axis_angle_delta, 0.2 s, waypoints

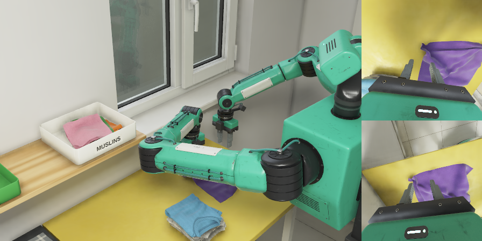R 655 -174 860, -3 0 -100, -100 -1 3, 44. L 628 57 875, -3 3 -100, -5 -100 -3, 44. Base. Camera -458 1077 1907, 65 -58 -49, -67 -75 0

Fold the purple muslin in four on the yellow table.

right position: -0.9 -0.1 0.4; rotation: -0.52 -0.85 -0.06 0.6
left position: -0.6 0.0 0.2; rotation: -0.06 -0.01 -1.00 8.5
base: 0.0 0.0 0.0
